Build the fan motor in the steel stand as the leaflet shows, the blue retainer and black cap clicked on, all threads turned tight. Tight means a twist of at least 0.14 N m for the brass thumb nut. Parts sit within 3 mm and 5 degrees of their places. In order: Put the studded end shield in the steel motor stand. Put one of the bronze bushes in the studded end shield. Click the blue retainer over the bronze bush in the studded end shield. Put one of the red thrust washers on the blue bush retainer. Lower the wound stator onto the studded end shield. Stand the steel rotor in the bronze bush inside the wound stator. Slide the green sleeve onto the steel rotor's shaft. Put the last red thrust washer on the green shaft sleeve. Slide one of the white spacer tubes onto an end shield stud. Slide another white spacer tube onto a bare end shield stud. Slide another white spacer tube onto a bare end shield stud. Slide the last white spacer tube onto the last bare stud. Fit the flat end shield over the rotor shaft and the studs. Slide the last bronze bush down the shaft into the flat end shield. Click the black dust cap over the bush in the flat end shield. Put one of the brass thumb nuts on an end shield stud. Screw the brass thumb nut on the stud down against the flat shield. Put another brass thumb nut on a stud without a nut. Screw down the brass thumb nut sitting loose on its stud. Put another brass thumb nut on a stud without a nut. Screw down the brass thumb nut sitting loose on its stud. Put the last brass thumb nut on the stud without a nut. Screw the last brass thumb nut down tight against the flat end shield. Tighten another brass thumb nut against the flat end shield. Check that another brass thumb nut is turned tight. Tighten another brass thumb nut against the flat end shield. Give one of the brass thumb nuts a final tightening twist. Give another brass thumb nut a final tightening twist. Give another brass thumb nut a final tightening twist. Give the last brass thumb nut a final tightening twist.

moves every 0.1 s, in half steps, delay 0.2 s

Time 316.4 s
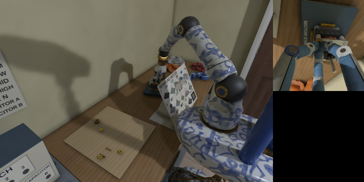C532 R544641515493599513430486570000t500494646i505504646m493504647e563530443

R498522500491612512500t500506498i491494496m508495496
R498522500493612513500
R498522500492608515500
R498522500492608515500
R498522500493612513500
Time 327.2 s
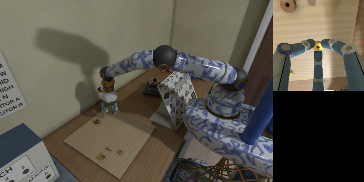C532 R462647429500600500594500534014t500484646i513507646m487507646e528550395

hold
hold
hold
R500478500500502500500
R502454500500504500500
R508432508500510500500
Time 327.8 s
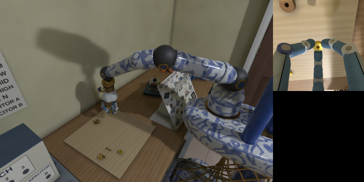C532 R462647429500600500594500534014t500484646i513507646m487507646e528550395

R516420518500514500500
R532424539500516500500
R548436557500518498500
R559460570500518498500
R564482575500518500500
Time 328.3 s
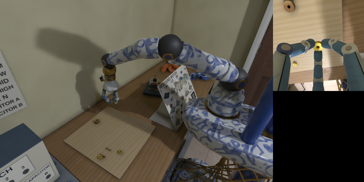C532 R466629434499600500597501524014t500484646i513507646m487507646e533539395

R568494578499518498500
R569498580500518498500
R567500580500518500500
R568500576500516498500e509492531
R568498578500516498500t500509495e507496532
